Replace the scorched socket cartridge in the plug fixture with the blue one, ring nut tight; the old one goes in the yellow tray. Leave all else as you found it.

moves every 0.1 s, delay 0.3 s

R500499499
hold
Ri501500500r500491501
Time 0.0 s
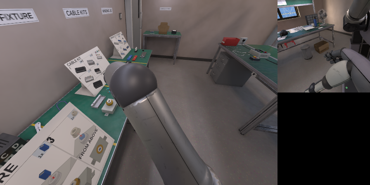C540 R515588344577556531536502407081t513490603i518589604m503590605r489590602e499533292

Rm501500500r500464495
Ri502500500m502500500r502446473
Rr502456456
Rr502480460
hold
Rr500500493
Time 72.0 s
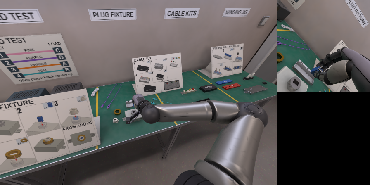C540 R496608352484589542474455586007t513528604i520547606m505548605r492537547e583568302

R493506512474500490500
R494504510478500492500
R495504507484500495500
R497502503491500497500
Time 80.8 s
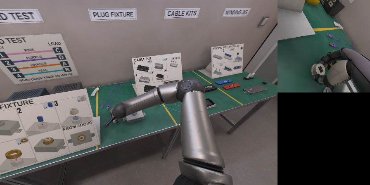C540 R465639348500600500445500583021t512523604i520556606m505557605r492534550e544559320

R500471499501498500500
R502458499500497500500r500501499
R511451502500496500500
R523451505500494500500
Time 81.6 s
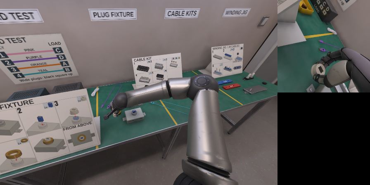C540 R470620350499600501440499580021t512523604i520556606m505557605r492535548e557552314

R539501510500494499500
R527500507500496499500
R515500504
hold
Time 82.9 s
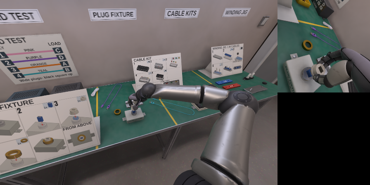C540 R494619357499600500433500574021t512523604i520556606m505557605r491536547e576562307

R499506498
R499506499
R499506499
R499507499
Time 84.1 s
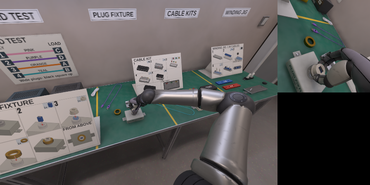C540 R494626356497600499437499577021t512523604i520556606m505557605r491536547e576563308

Rt501505499i500496499m500498499
Rt500499500i500501500m500501500
Rt500498500i500502500m500502500
Rt500497500i499503500m500503500
Rt500496500i500504500m500504500
Rm500504500
Ri500504500r500499502
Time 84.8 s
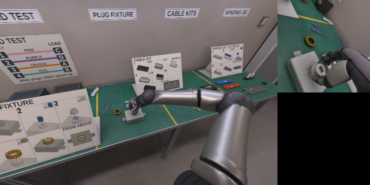C540 R494627356497600499437498577026t512520604i520558606m505558604r491536547e576563308

Rt501499500i500502499m500501500r500499504
R499494499r501499504e502503499
R499488500t501498500i500501500m500501501r501499505
R497481500500499500500t500489500i500510500m500510500r500499505
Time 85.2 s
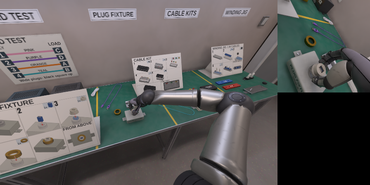C540 R494627356497600499437499577033t512517604i520562605m505562604r491535548e576563308

R493477502500498500500t500488500i500511500m500511500
R481481505500495499500m500509500r500500502
R466488509501491498500
R452498513501487498500
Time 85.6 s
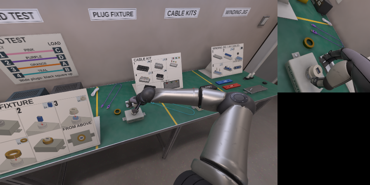C540 R493622357497600499436499577048t512510604i520570605m505570605r491534554e576563307

R443503516501484498500
R446512515501487499500
R454521513501491499500
R467524509
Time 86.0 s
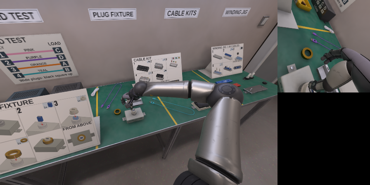C540 R479619361499600499426500568056t512505604i520574605m505573605r492534555e562557314

R478521506
R488513502
R495506500
hold
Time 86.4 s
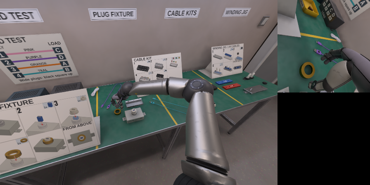C540 R466627365501600500421501562056t512505604i520574605m505573605r492534555e548559319

hold
R500506499500500501500
R500513499t500502500i500499500
R500520499t501507500i500496500m500497500
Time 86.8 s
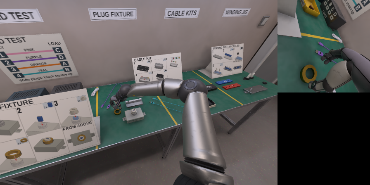C540 R465628365500600500421500562056t512505604i520574605m505573605r492534555e547559320

R500522499t500502500i500498500m500498500
R500520499
R500518499
R500511499
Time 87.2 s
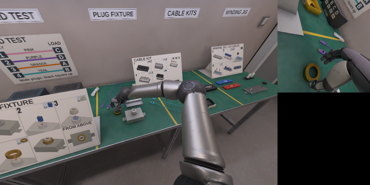C540 R465634365499600500421500562050t513509604i520571605m505572605r492534555e546561320

hold
hold
Rt500505500i500495500m500496500
Rt500512500i500488500m500488500
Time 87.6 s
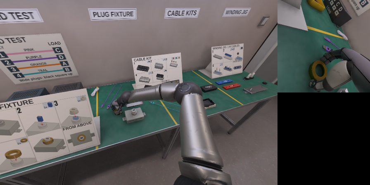C540 R465639365500600500421500562051t512508604i520571605m505572605r492534555e545563321

Rt500508500i500491500m500491500
Ri499499500m500499500
Rt501512499i499497500m500499499r500500498
Rt502519497i499494499m500495498
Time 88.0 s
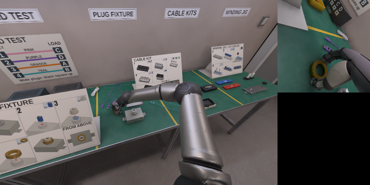C540 R465639365499600500421500562041t512512605i521565605m505565606r492534555e545563321

Ri499492499m500493498r500500497
Rt502519496i499488498m500490497
Rr500500498
Rr500500498
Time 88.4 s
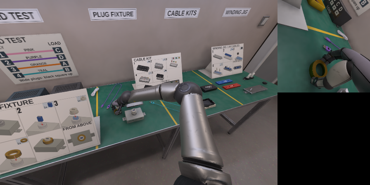C540 R465639365500600500421500562040t513514605i520567605m505567605r492534553e545563321

Rr500500498
hold
R499498499t501519496m499491498r500500498
R499492499
R499484499
R500469499m500491498r500501499
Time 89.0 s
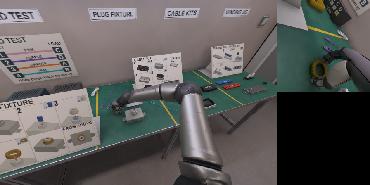C540 R465639365499600500421500562039t513514605i520566605m506566605r492534550e545563321

R502457498
R510448496
R522447492500499500500
R539461487r500501499
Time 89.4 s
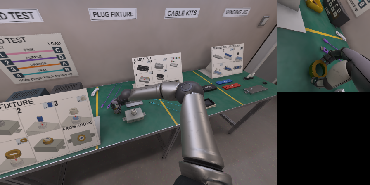C540 R465633365499600500421499562039t512514605i520566605m505566605r492534548e547560320

R553478483500498500500
R557492482500497500500
R553498483
R540500486499498499500
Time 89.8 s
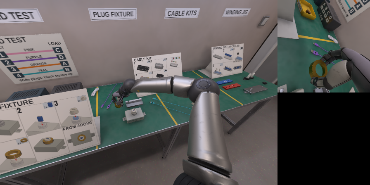C540 R474617362499600500421499561039t512514605i520566605m505566605r492535547e561557314

R528500489499499499500
R515500494
hold
hold
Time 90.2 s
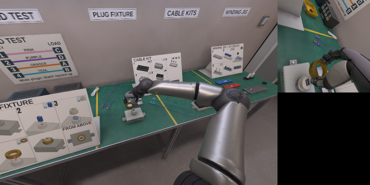C540 R491616357499600500419499559039t512514605i520566605m505566605r492536547e576563307

hold
hold
hold
R499500499
R499503500498500498500
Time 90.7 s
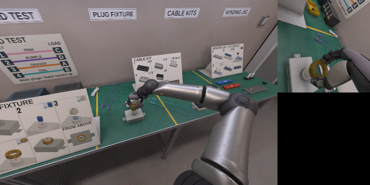C540 R494616356500600500419500559039t512514605i520566605m505566605r492536547e577564306

R499505500497500497500
R498506500496500496500
R498506500496500497500
R498506500497500497500
R499506500497500497500
R499506500497500496500
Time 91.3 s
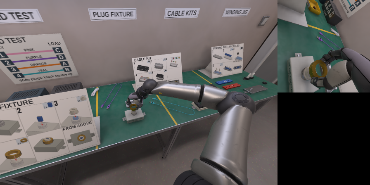C540 R494618356503600496419505559039t512514605i520566605m505566605r492536547e575563308

R499507500496500496500
R498506500
R499506499
R499506499
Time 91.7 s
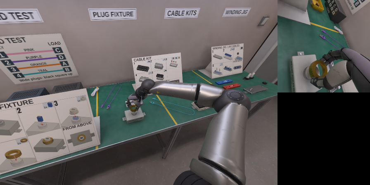C540 R494620357506600493419509558039t512514605i520566605m505566605r492536547e573562309

R500507499
R499507499
R499505499
R500503499
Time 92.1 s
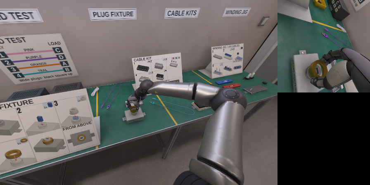C540 R493623357508599490420513558039t512514605i520566605m505566605r492536547e571562310

R501501498
R502500497501500501500
R503499497502500503500
R502500497504500506500
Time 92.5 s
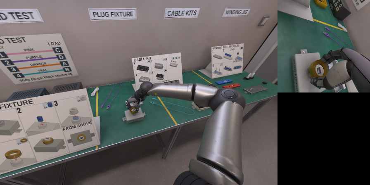C540 R493625357508599490420513558039t512514605i520566605m505566605r492536547e571562310

R501501498506500508500t500519496m500492499
R500503499505500507500
R499503500504500505500
R499504500
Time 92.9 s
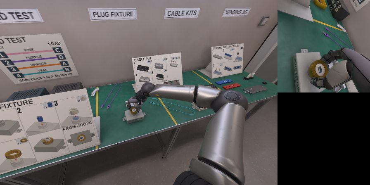C540 R494626356504600493419507558039t512514605i520566605m505566605r492536547e575565309

R499503499
R499501499500500500500
hold
hold
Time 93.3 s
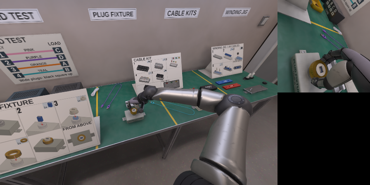C540 R494627356498600498419500558039t511514605i520566605m505566605r492536547e577566308

R499501499500512500500
R499501499500526500500t503519496m500491498
R499501499500541499500e493494504
R499501499500551500500
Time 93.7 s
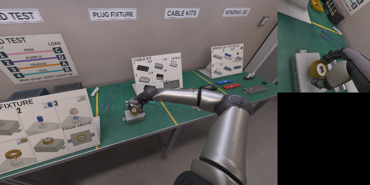C540 R494627356498600497420500561039t510514604i520566605m505566605r492536547e576566308

R499501499500559500500
R499501499500564500500
R499501499500567500500e451482521
R499501499501569500500t504519496
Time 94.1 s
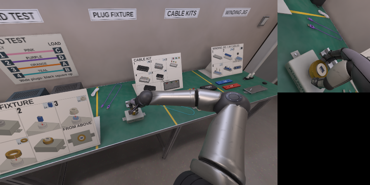C540 R494627356497600498464501593039t511514604i520566605m505566605r492536547e572563310

R499501499501570500500
R499501499500570499500
R498501499500570499500
R498501499500569499500
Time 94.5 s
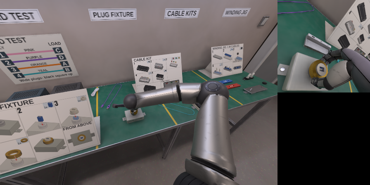C540 R494627357496600501542501591039t512514605i520566605m505566605r492536547e555557317

R498501499500569500500
R499501499500569500500e457505503
R499501499500563500500e462502500
R498500500500553499500t503519496m500493499
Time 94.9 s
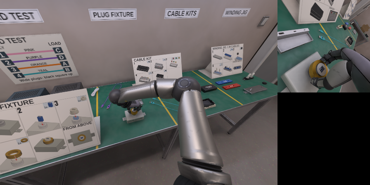C540 R494627357498600503595501530039t512514605i520565605m505566605r492536547e537558321

R498500500500536500500t501509499i499495500m500497500
R499501500500520500500t499500500i500501500m499500500
Rt500498500i500501500m500501500
Rt501497500i500502500m500502500
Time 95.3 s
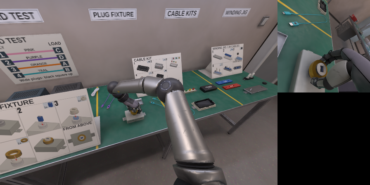C540 R494627357501600503594500466040t512514604i520566605m505566606r492536547e527560321

R499500499t501496500i500503500m500503500
Rt501495500i500505500m500505500r500499502
Ri500503500m500503500r500499504
Rt500498500r500500505
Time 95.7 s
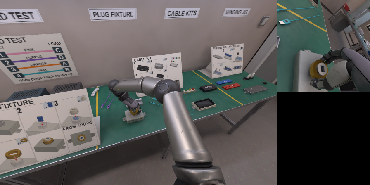C540 R494628357501600503591500460045t512511605i520568605m505568606r492536547e526561321

R499498499500492500500r500499505
R500499499500480500500r500499504
R500499498500462500500r500499503
R501499498500447500500
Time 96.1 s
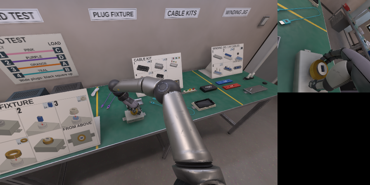C540 R494628357501600503592500461052t512507605i520571605m505571606r492535552e526560321

R500498498499437500500t501501500r500500501
R500498498499433500500
R500498499499432499500
R500499499500432499500
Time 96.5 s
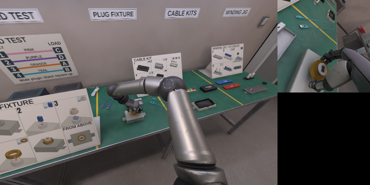C540 R494628357499600503599501515052t512507605i520571605m505571606r492534555e532555319

R500499499500431499500
R500499498500431499500
R500499498500431499500
R499499499500432499500
